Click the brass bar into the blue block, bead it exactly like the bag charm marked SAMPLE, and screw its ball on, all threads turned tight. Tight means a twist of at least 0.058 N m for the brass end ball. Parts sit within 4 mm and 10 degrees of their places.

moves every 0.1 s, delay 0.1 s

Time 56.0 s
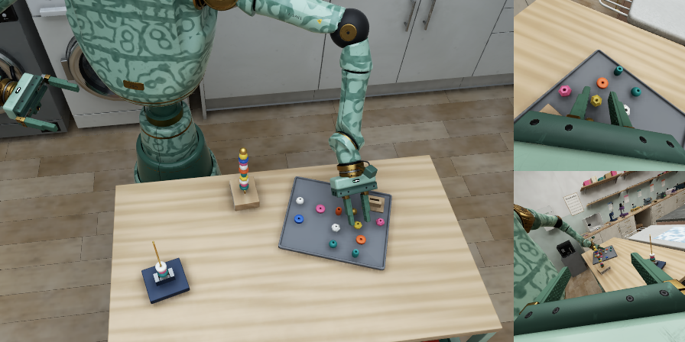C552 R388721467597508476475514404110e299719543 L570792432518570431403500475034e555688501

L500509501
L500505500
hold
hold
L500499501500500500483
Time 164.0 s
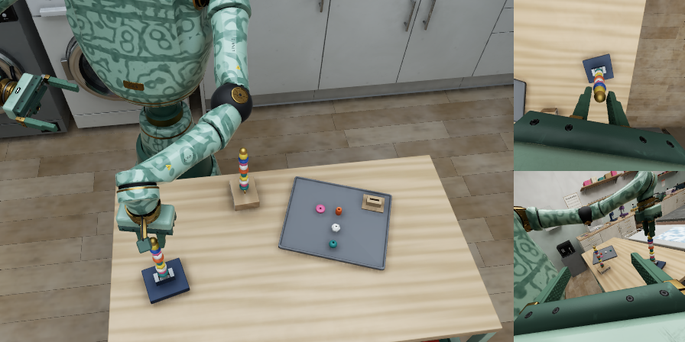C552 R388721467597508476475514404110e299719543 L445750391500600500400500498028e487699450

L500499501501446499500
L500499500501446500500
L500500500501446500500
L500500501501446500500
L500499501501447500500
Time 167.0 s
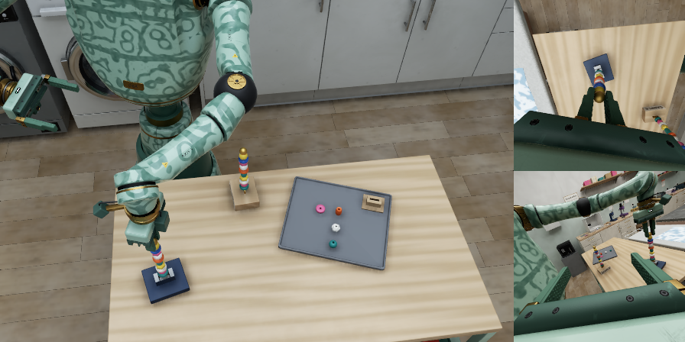C552 R388721467597508476475514404110e299719543 L445751391500600500518500598019e490689448

hold
L501499500500508500500
L501499500499521500500
L501499500499534500500
L500499500499542500500
L500499500499547500500
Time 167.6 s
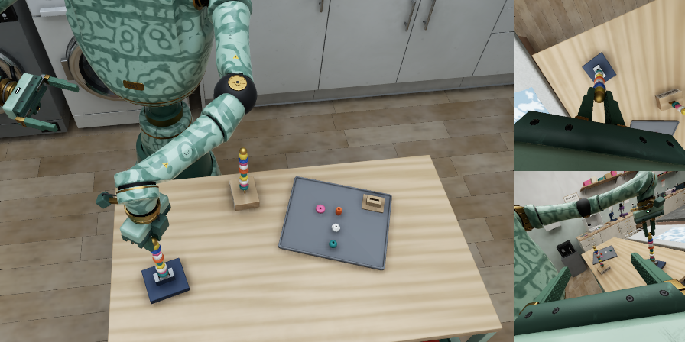C552 R388721467597508476475514404110e299719543 L445751391500600500552500586019e490690448

L500499500499548500500
L500499500499548500500
L500499500499549500500
L500499500499549500500
L500499500499549500500
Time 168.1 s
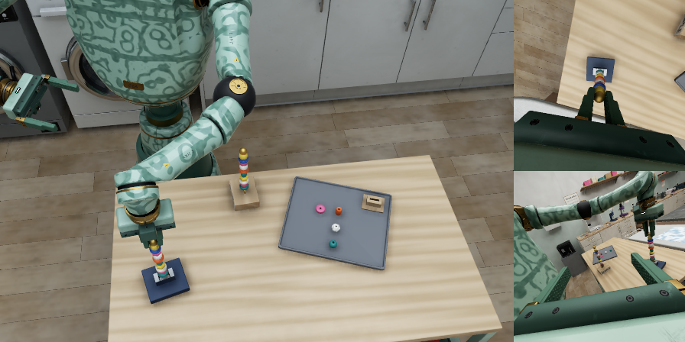C552 R388721467597508476475514404110e299719543 L445751391500600500599500515019e489692449

L500499500499549501500
L500499500499548501500
L500499500499545500500e499500500
L500499500499540500500
L500499500499535500500
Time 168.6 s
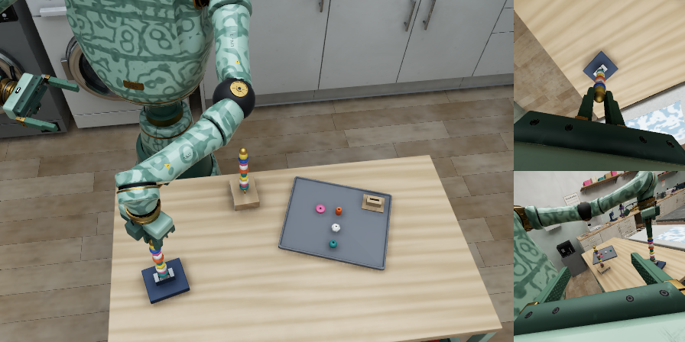C552 R388721467597508476475514404110e299719543 L445751391500600500576500435019e489694449

L500499500499532500500
L500499500499534500500
L500499500499539500500
L500499500499543500500
L500499500499545500500
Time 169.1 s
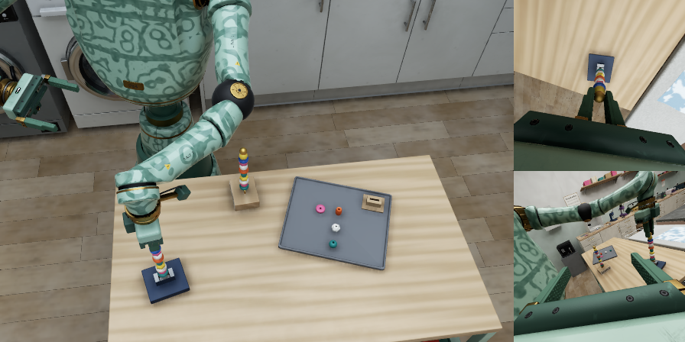C552 R388721467597508476475514404110e299719543 L445751391500600500520500402019e488695449

L500499500499545500500
L499499500499545500500
L499500500499545501500
L500500500499545501500
L500500500499545500500
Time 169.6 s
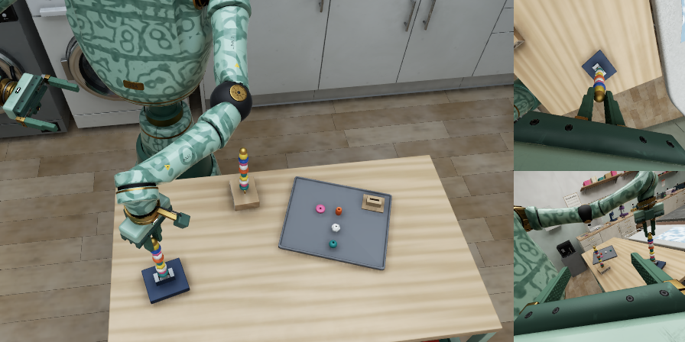C552 R388721467597508476475514404110e299719543 L445750391500600500441500419019e487697450

L500500501499544500500
L500500501499545500500e502500500
L501500500499545500500
L500499500499544500500
L500499500499545500500
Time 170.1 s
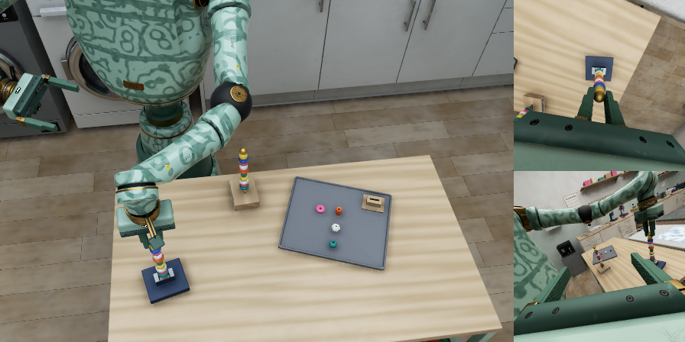C552 R388721467597508476475514404110e299719543 L445751391500600500401500487019e487698450

L500500501499545500500
L500500501499545500500
L500500500500545501500
L501500500500545501500
L501500501499542500500
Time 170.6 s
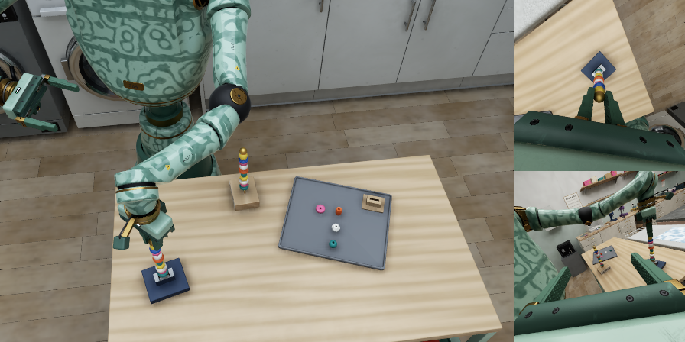C552 R388721467597508476475514404110e299719543 L445750391500600500423500564019e486699450

L501500501499537500500
L501500500500526500500
L500499500500512500500
hold
hold
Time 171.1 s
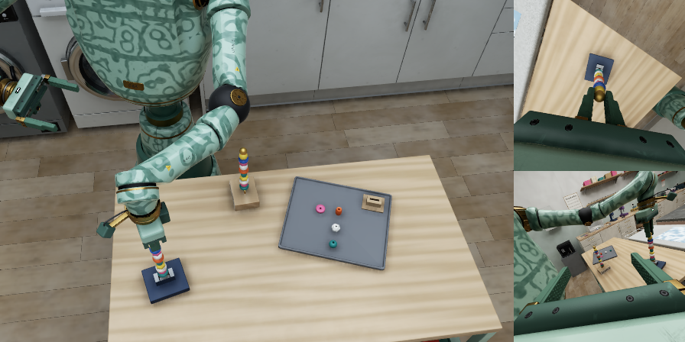C552 R388721467597508476475514404110e299719543 L445751391500600500460500592019e486700451

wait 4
L500498500
hold
hold
L500498500500500500526
hold
L500499500
hold
L501495500
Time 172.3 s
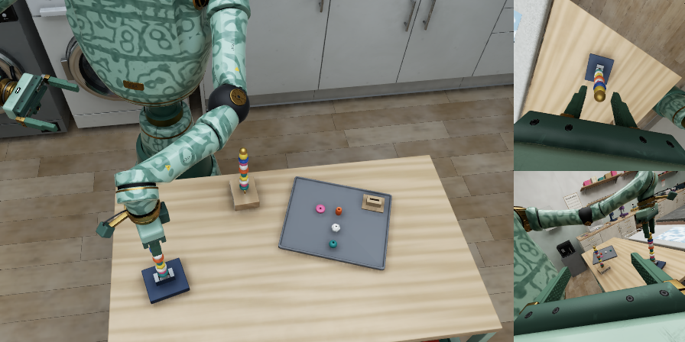C552 R388721467597508476475514404110e299719543 L445750391500600500460500592045e486700450

L501485501
L501476503499499500500
L501469506498498501500
L504471511496495502505
L505479517493490503500
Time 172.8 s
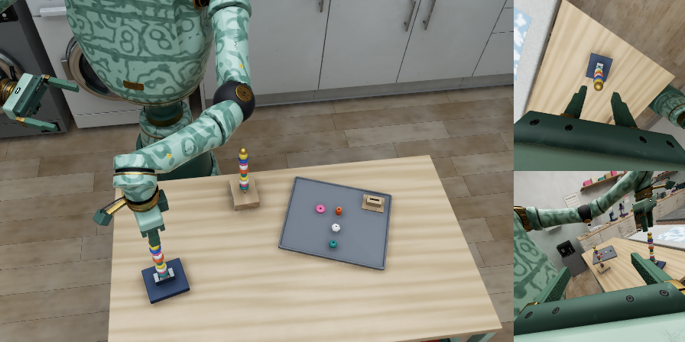C552 R388721467597508476475514404110e299719543 L445739392499600497458502591045e489697450

L507488522491487505503
L507490525491485506500
L508491526491485505504
L507492525491486505500
L507493523492487505500
